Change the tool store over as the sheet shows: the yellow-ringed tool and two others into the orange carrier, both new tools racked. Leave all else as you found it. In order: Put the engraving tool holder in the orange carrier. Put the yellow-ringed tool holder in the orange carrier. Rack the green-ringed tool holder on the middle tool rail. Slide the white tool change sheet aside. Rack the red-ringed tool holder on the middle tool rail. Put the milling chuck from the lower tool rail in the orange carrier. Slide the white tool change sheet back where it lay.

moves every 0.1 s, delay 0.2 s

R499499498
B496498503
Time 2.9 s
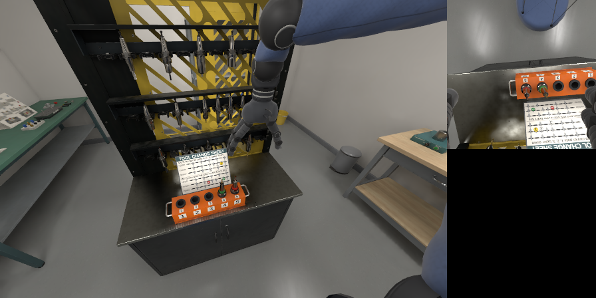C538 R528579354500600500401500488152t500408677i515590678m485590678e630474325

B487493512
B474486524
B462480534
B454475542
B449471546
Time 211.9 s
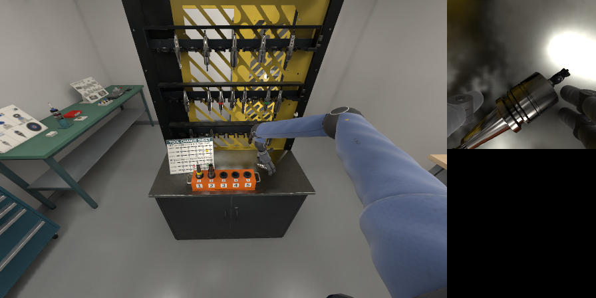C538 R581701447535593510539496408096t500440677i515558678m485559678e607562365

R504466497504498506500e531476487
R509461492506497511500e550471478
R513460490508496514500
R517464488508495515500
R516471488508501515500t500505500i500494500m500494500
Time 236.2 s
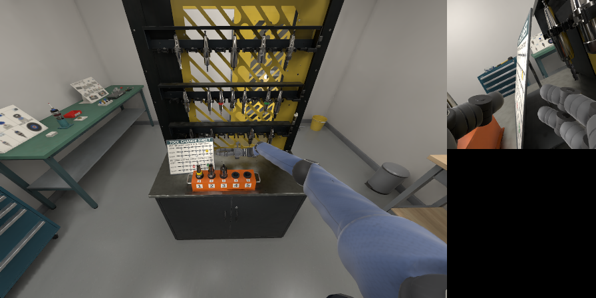C538 R490676460400500497497551586044t500466677i515533678m485533678e589616355

hold
hold
R486498497e490501502
R474498497t500504500i500496500m500496500
R469498497t500505499i500497499m500496499
R469498497t500503500i500497500m500497500
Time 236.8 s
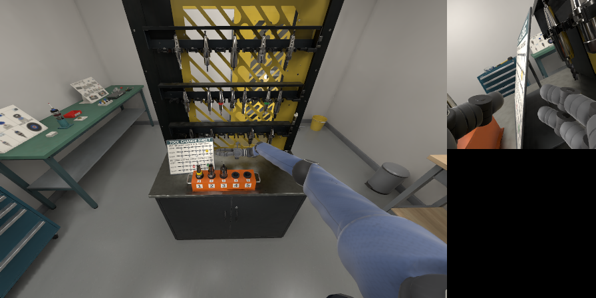C538 R488677460400500497497551586044t500466677i515533678m485533678e588617354

R472498497t500504500i500496500m500495500
R475498497t500504500
R478498497t500505500i500496500m500495500
R483498498t500504500i500496500m500496500
R490498498t500501500i500499500m500499500
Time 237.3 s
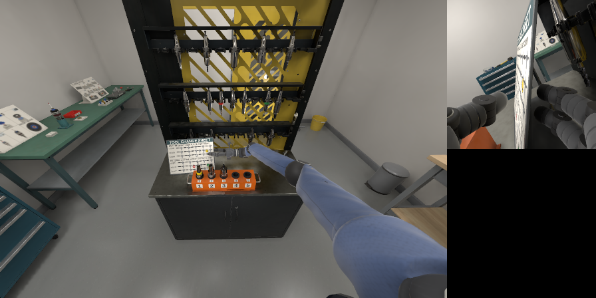C538 R473676460400500497497551586033t500472676i515528678m485527678e581618355

R495498498t500505499i500496499m500496499
Rt500501500i500498500m500499500
Rt500503499m500497499
Rt500501501i500499501m500498501
Rt500503501i500496501m500496501
Rt500503501m500496501
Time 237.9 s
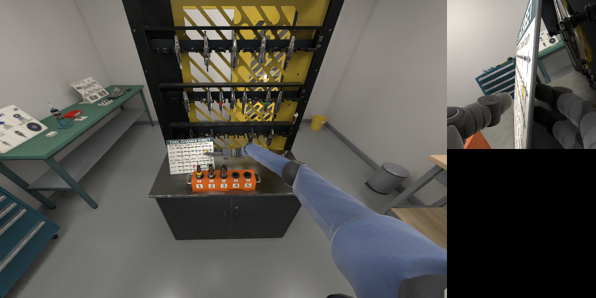C538 R468677459400500497497551586022t500478676i515523678m485522678e578619356

Rt500505500i500495500m500494500
Rt500505500i500494500m500494500
Rt500505500i500494500m500494500
Rt500505500i500494500m500494500
Rt500505500i500494500m500494500
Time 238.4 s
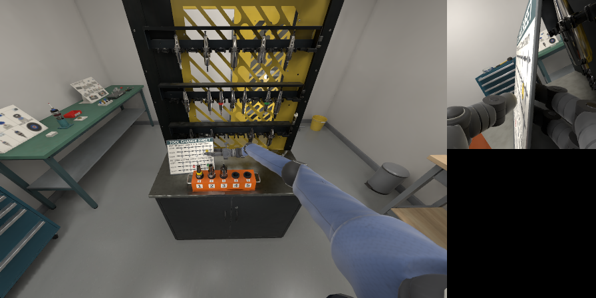C538 R468677459400500497497551586010t500483677i515517678m485515679e578619356

Rt500505500i500494500m500498499
Ri500498500m500497499
Rt500508496i500492496m500491496
Rt500516491i500486493m500484493
Rt500521487i500481490m500479490
Rt500520489
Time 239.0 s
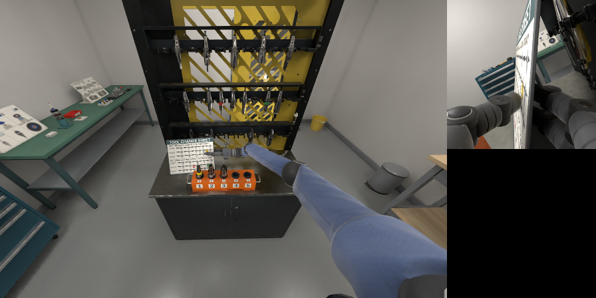C538 R468677459400500497497551586000t500490677i515512679m485512679e578619355

Rt500520489i500481491
Rm500480491
R501498498
R506498498
R513498498
R521498499
R526498499
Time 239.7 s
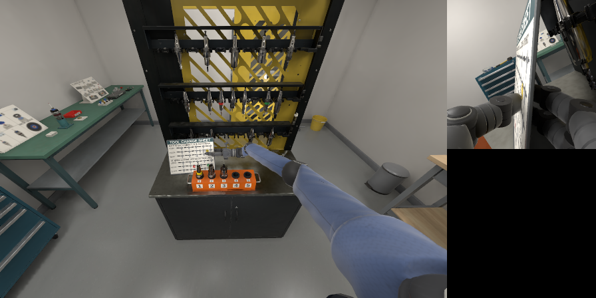C538 R469677459400500497497551586000t500491675i515510678m485510678e578619356

R530498500
R534498500
R535498500
R536498499
R536498499e511494501
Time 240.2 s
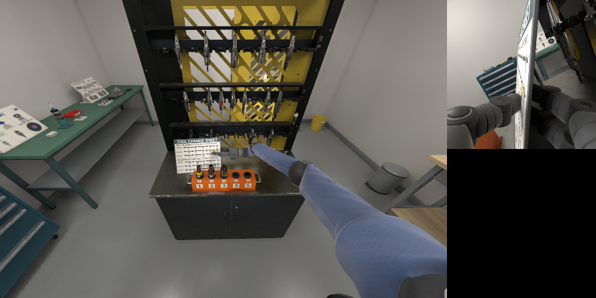C538 R483677460400500497498551586000t500491675i515510678m485510678e585618355

R536498499e510494500
R536498499500501500500e508495500
R535498499e507495500
R535498499500501500500
R535498498500501500500
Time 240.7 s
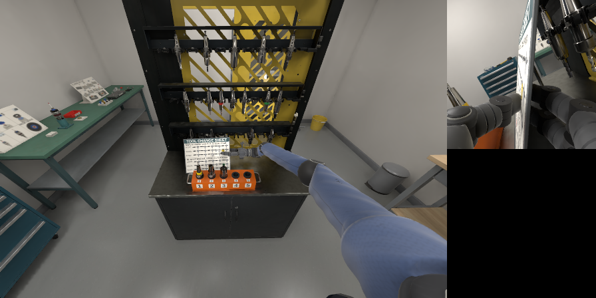C538 R500677460400500498498551586000t500491675i515510678m485510678e594616353

R536498499
R536498499500501500500
R535498499
R534498498500502500500
R529498498
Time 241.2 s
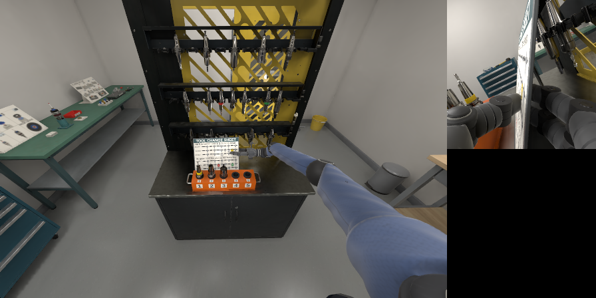C538 R517677461400500500500551586000t500491675i515510678m485510678e602614351

R524498498
R519498499
R514498499
R510498498500501500500
hold
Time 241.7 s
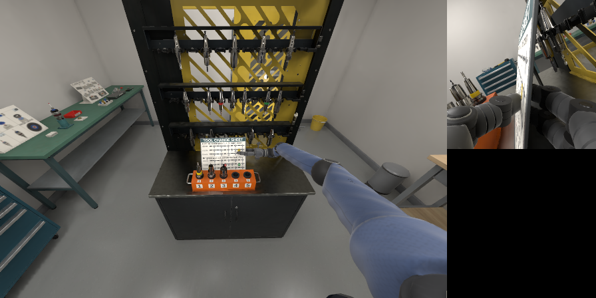C538 R529677461400500501501551586000t500491675i515510678m485510678e607612350

hold
hold
R499497498
hold
hold
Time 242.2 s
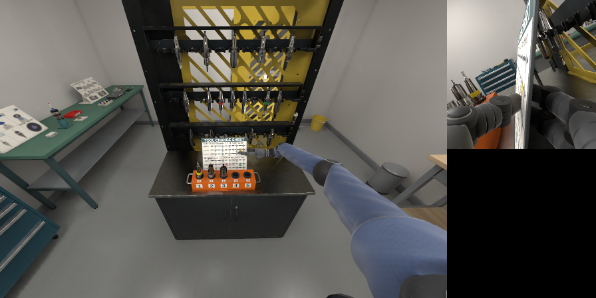C538 R530677461400500502502551586000t500491675i515510678m485510678e608612350

hold
R499497498
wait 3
Rt500519490i500483492m500481491
Rt500509496i500492497m500491497
Rt500499500i500500501m500500501
Rt500498500i500502500m500502500
Rt500498500i500503500m500503500
Rt500497500i500504499m500504499
Rt500491500i500509499m500509499
Rt500488501i500510500m500511500
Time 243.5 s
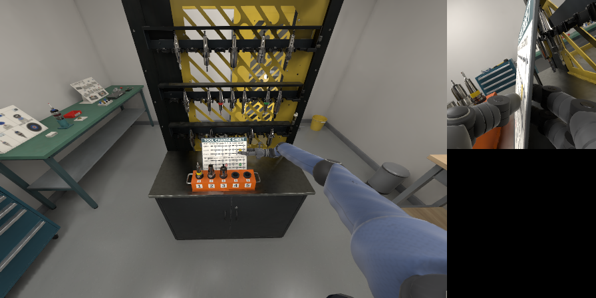C538 R530676461400500502502551586002t500488676i515512678m485512679e608612350

Rm500508500
hold
hold
Rt500499500
hold
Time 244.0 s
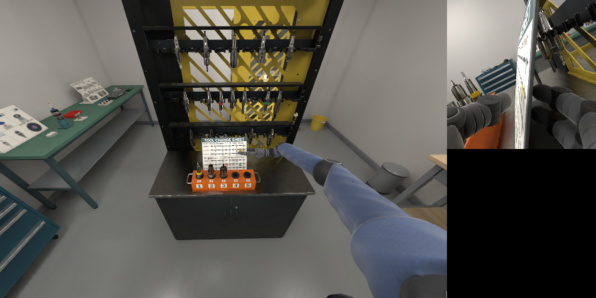C538 R530676461400500502502551586025t500476677i515523678m485523678e608612350

R502498497t500491500i500509500m500509500
R508498497t500490500
R517499498t500492500i500508500m500508500
R525498498
R532498497
R538497497
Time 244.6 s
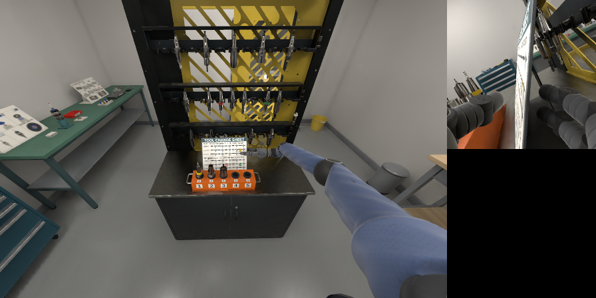C538 R535677461400500502502551586043t500466677i515531678m485532678e608611350

R536496492500502500500t500492500i500508500m500508500
R528492485500506500500e529503483
R522490480500509500500i500507500
R517488479500509500500t500496500i500504500m500504500
R511489479500508500500t500494500i500506500m500506500
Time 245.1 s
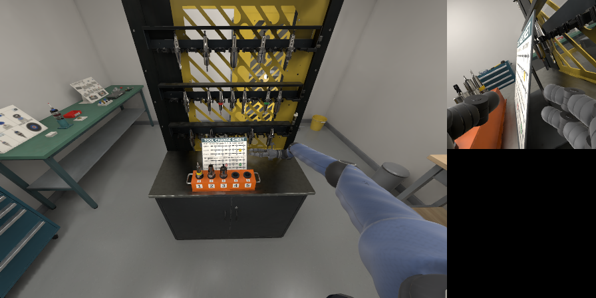C538 R553675458400500508507551586056t500460677i515538678m485538678e618610345

R505489481500507501500m500506500
R504490482500507501500
R504490482500507500500i500502500
R505489480500507500500t500494500i500506500m500506500e522521458
R505487478500508501500e523518456
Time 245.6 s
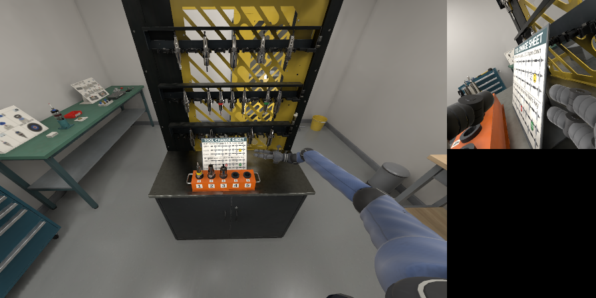C538 R558670450403501522520551584069t500454677i515545678m485545678e638623322

R505486477500509501500e521518454
R505485476501508501500
R505485474501508501500t500495500i500506500m500506500e518513456
R506483471500509501500t500495500e526502452
R505480468500510501500e530493452
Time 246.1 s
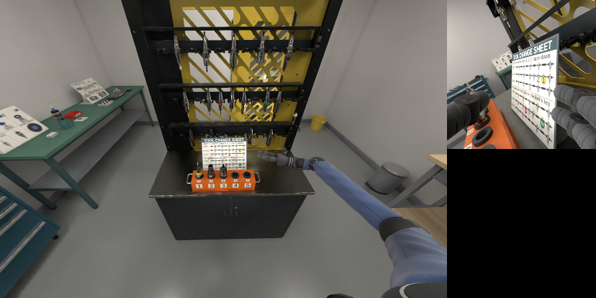C538 R561664439407501536532551580080t500448677i515550678m485550678e651633298

R504478467501508501500e521499454
R503481471501506501500e506512461
R502489483e499513476
R500495494
hold
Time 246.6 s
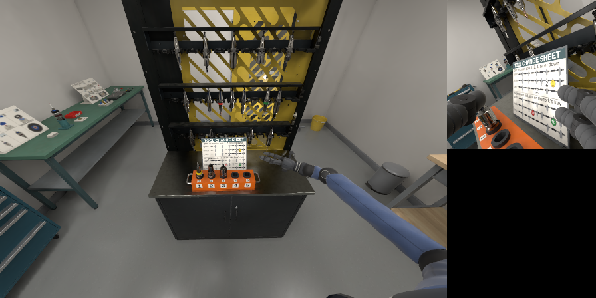C538 R564654425413501550543551575089t500443677i515555678m485555678e662633274

hold
hold
R499498497
hold
R500498498
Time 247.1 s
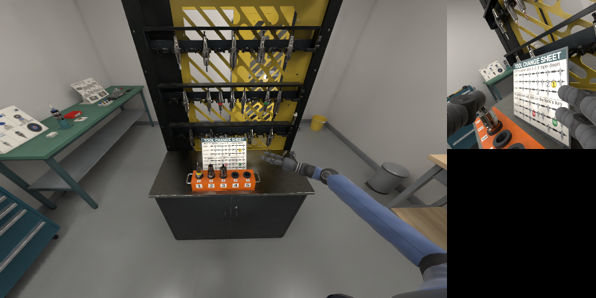C538 R564654424413500549543551575089t500443677i515555678m485555678e662635271

hold
hold
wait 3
R499499498
hold
hold
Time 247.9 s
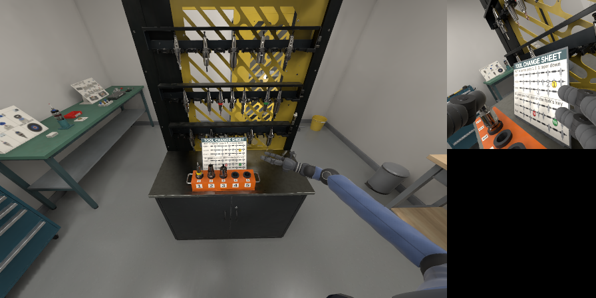C538 R565654424413500549543551575089t500443677i515555678m485555678e662635271

hold
R499498499
hold
hold
hold
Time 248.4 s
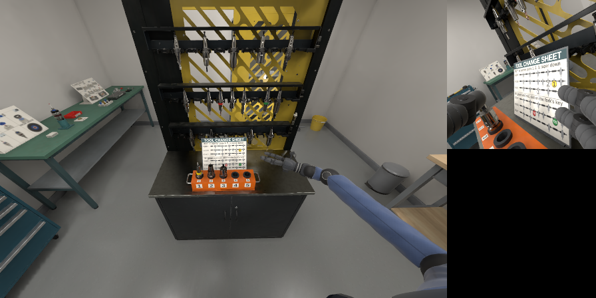C538 R565654424413500549543551575089t500443677i515555678m485555678e662635271

hold
hold
hold
hold
hold
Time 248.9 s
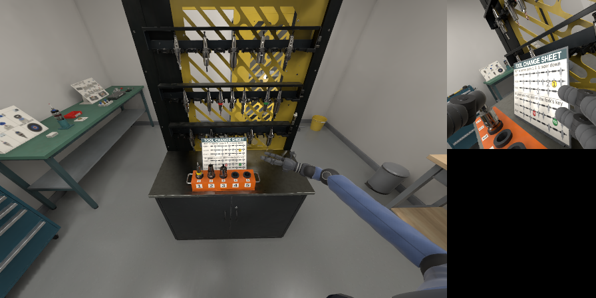C538 R565654424413500549543551575089t500443677i515555678m485555678e662635271

done
